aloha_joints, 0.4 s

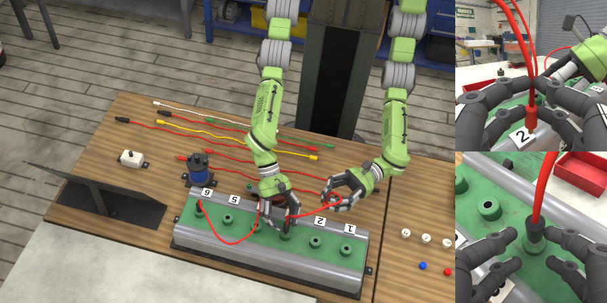R joints -6 33 29 26 46 -60 62, 779 -23 939, 55 45 -70, 63 -77 0, 27, tips 19 -22 147, 18 21 147, -18 24 147, -18 -19 146. L joints 6 5 24 57 108 -55 9, 701 84 995, 76 -65 0, -65 -76 1, 1, tips 19 9 145, 18 -7 144, -18 -11 146, -18 13 146. Torso joints 767. Base. Camera 1533 69 2252, -58 -20 -79, -29 96 -2
[0.113, 0.085, 0.423, 0.988, 1.893, -0.955, 0.155, 0.00, 0.019, 0.009, 0.145, 0.018, -0.007, 0.144, -0.018, -0.011, 0.146, -0.018, 0.013, 0.146, -0.110, 0.570, 0.509, 0.458, 0.800, -1.047, 1.077, 0.21, 0.019, -0.022, 0.147, 0.018, 0.021, 0.147, -0.018, 0.024, 0.147, -0.018, -0.019, 0.146, 0.767, 0.000, 0.000, 0.000]

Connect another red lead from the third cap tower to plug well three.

[0.113, 0.086, 0.422, 0.987, 1.894, -0.955, 0.154, 0.00, 0.019, -0.018, 0.128, 0.018, 0.031, 0.117, -0.018, 0.031, 0.116, -0.018, -0.029, 0.117, -0.110, 0.574, 0.547, 0.456, 0.798, -1.090, 1.117, 0.19, 0.019, -0.020, 0.147, 0.018, 0.021, 0.147, -0.018, 0.020, 0.147, -0.018, -0.019, 0.147, 0.767, 0.000, 0.000, 0.000]
